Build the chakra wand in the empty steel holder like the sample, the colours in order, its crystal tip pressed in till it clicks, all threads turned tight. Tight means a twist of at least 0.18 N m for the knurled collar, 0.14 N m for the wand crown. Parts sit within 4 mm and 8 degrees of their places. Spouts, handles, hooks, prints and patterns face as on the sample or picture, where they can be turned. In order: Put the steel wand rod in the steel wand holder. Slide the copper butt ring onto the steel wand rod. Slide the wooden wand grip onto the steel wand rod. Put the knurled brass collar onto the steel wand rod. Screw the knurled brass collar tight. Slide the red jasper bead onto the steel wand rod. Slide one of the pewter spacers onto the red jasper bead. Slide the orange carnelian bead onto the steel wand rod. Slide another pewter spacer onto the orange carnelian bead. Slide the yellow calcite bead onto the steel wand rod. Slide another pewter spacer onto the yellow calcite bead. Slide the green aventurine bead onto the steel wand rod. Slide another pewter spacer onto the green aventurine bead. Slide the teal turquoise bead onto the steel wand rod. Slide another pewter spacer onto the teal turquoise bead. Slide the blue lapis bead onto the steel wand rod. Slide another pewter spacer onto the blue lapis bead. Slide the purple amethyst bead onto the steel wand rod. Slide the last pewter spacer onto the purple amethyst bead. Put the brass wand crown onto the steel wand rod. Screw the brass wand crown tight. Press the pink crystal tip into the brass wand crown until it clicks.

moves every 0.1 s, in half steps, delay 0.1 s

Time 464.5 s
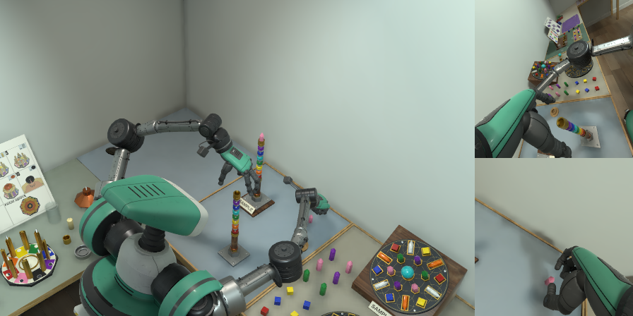C540 R581865601490599511573500568016t517525606i517569607m506544574r490540566l478539559e545810497 L508793559499600495406500534089t515505624i523403627m507398625r490460566l478461559e416777599

L499506499503500500500t500490500m500511500
L499508499t500490500i500505499m500512500
L499510499t500486500i500508499m500512500
L500510500501502499500t500488500i500509500m500512500
L500510500t500491500i500510500m500512500
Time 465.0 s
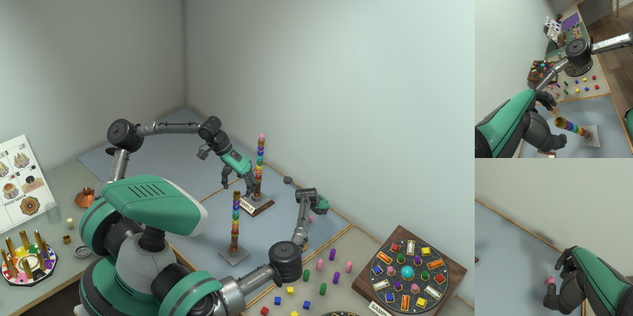C540 R581865601490599511573500568016t517525606i517569607m506544574r490540566l478539559e545810497 L508795559499600497406500534054t515485625i523415626m507417625r490460566l478461559e415778600

L500510497t500498500i500512500m500505500
L500510497t500498500i500506500m500505500
L499508499i500505500
L499508499503502500500t500497499i500501499m500503499e496496499
L499510499t500499500i500502500m500501500
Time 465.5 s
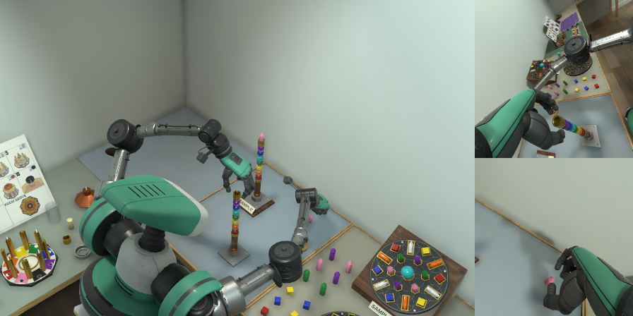C540 R581865601490599511573500568016t517525606i517569607m506544574r490540566l478539559e545810497 L508798559499600498406500535037t515479624i523427626m506427625r490460566l478461559e415779600

L500510497
L499510499
L500508500501500499500
L499508499
L500508497501502499500
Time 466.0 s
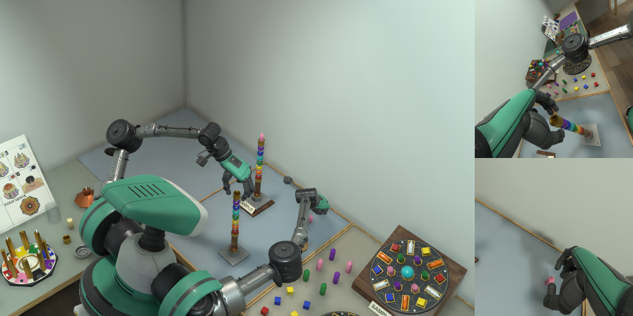C540 R581865601490599511573500568016t517525606i517569607m506544574r490540566l478539559e544810497 L508800559500600499407500536036t515479625i523427626m506427625r490460566l478461559e414779601

L499508499
L500506500
L500504500
hold
L499500499
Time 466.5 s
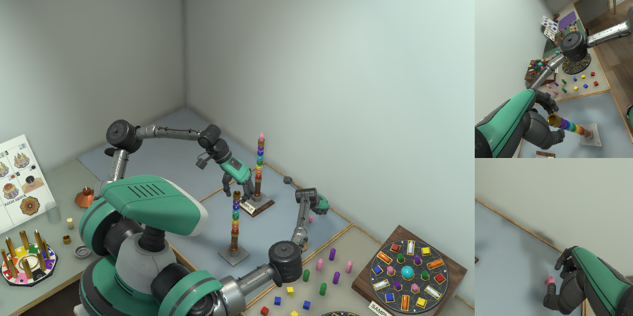C540 R581865601490599511573500568016t517525606i517569607m506544574r490540566l478539559e544810497 L508802558500600500407500537036t515479625i523427626m506427625r490460566l478461559e414780601

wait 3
L499496499t500495500i500506500m500505500
L497494500
Lt500495500i500506500m500505500
Lt500495500i500506500m500506500
L500498500t500495500i500506500m500505500
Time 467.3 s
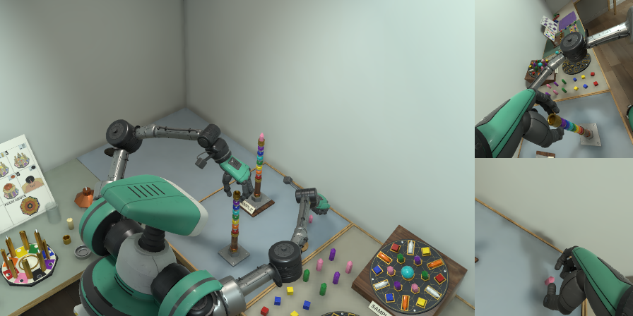C540 R581865601490599511573500568016t517525606i517569607m506544574r490540566l478539559e544810497 L508801558500600500407500537026t515474625i523434626m506433625r490460566l478461559e414780601

Lt499495500i500506500m500506500
Lt499498500i500507500m500501500
Lt500500499i500507499
Lt500497499i500502499m500503499
Lt501485496i499505498m499509497r500500499l501500499
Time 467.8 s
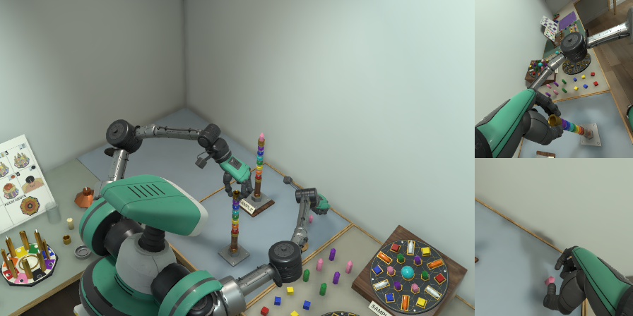C540 R581865601490599511573500568016t517525606i517569607m506544574r490540566l478539559e544810497 L508801559500600500407500537018t515472625i524442626m507436626r490460566l478461559e414780601

Lt502475492i498508497m499513495r500500497l501500497
Lt503474491i498510496
Lt502477492m500514494r500500497
Lr500500497l501500498
Ll501499498
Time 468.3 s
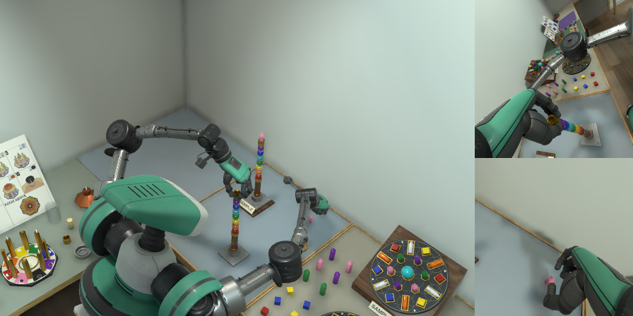C540 R581865601490599511573500568016t517525606i517569607m506544574r490540566l478539559e544810497 L508801559500600500407500537012t516468624i523444625m506437626r490460563l479461556e414780601

Lr500500497l500499498
Lt501483494i499506498m499511495l500500499
Lt500494499i500502500m500504499r500500501l500501500
Lt500501500i500499500m500499500l500501501
Lt500501500i500499500m500499500
Lt500501500i500498500m500498500
Lt500502500i500498500m500498500
Lt500505500i500492500m500495500r500500501l501500501
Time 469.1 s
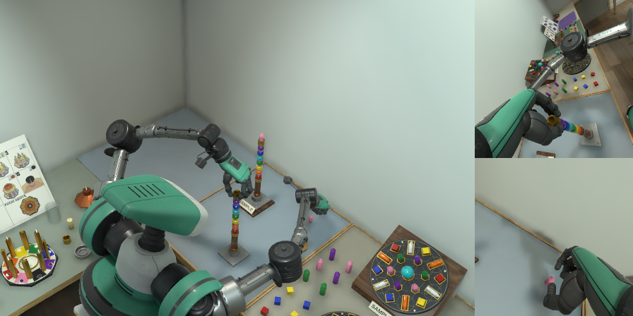C540 R581865601490599511573500568016t517525606i517569607m506544574r490540566l478539559e544810497 L508801559500600500407500537018t516471625i524441625m506434626r490460561l478461555e414780601

Lt499508500i500488500m500493499r500500502l501500502
Lt499506500m500495499
Lm500498499r500500502l500500502
Lr500500502l500500502
Li500499500r500500502
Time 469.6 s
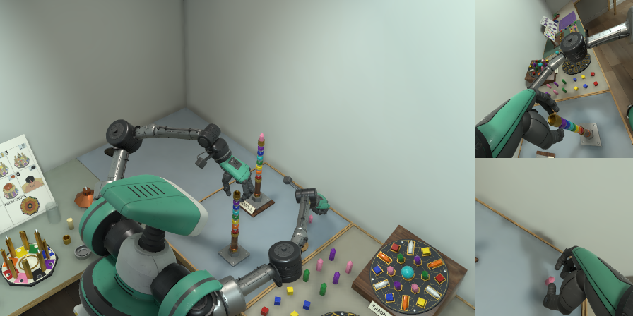C540 R581865601490599511573500568016t517525606i517569607m506544574r490540566l478539559e544810497 L508801559500600500407500537034t515478625i524430625m506428625r490460564l479461558e414780601

Ll500500502
Ll500500501
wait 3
L501500501
L501500504
L503500506
L503500506
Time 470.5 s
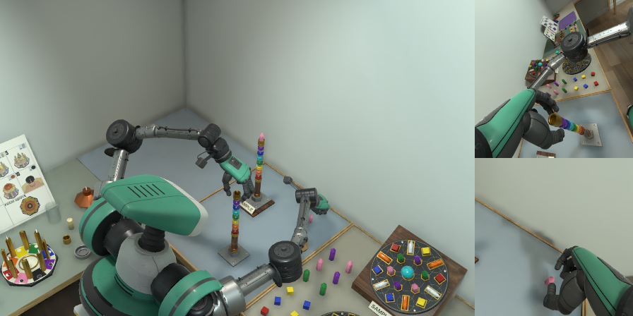C540 R581865601490599511573500568016t517525606i517569607m506544574r490540566l478539559e544810497 L508801559500600500407500537034t515478625i524429625m506428625r490460566l479461559e414780601

hold
hold
Lt500496500i500502500m500502500
Lt500494500i500505500m500505500
Lt500494500
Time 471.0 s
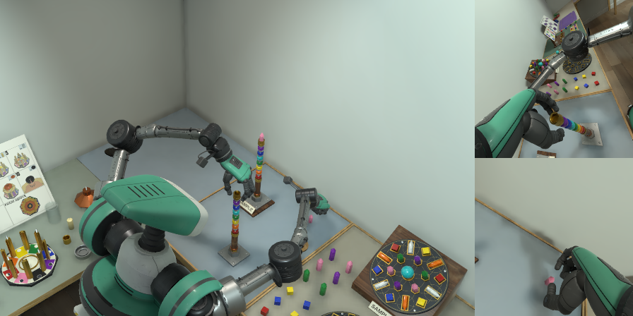C540 R581865601490599511573500568016t517525606i517569607m506544574r490540566l478539559e544810497 L509801560500600500407500537029t515475625i524431625m506430625r490460566l479461559e414780601

Lt500494500i500505500m500505500
Lt500495500i500505500m500505500
Lt500495500i500505500m500505500
Lt500500499i499500500m500505500
Li500499500m500505500
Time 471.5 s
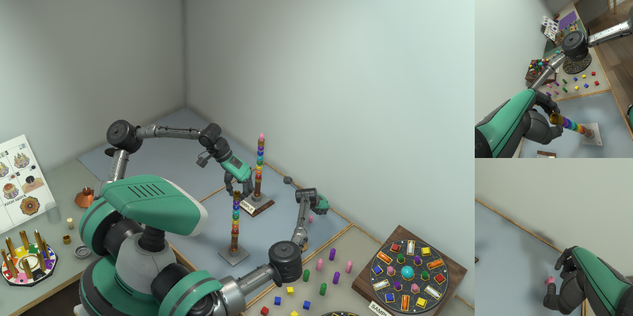C540 R581865601490599511573500568016t517525606i517569607m506544574r490540566l478539559e544810497 L509801560500600500407500537019t515470625i524436626m506437625r490460566l479461559e414780601

Lt500492498i499504499m500502499
Lt502480494i499510497m499506497r500499498l500499498
Lt502478494i499511497m499506497r500500497l501500497
Lt503478492i498513496m499508496l501499497
Lt503477492i498514496m500509496r500500497l501499498
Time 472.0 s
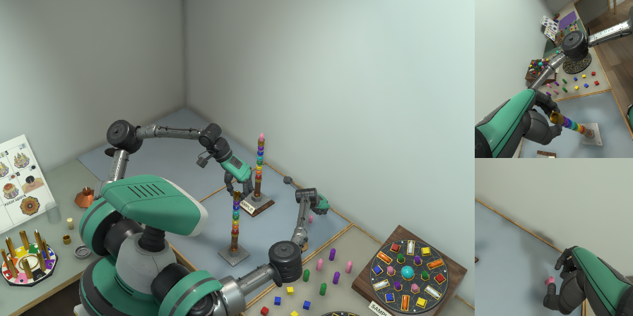C540 R581865601490599511573500568016t517525606i517569607m506544574r490540566l478539559e544810497 L509801560500600500407500537014t515467624i524436626m506440625r490460563l479461557e414780601

Li497515495r500500497l501500498
Ll500500498
Lt503477491i497516495r500500497l500500498
hold
Lr500499497l500499498
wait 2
